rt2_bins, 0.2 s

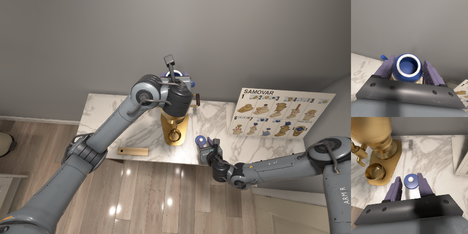R 412 -127 86, 70 23 -67, 31 -95 0, 42. L 573 38 405, 79 11 -61, 13 -99 -1, 74. Base. Head 5 69. Camera 216 4 915, 36 3 -93, 8 -100 0

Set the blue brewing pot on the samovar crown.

0 128 128 128 128 128 128 141 128 128 128 128 128 128 39 128 128 128 128 128
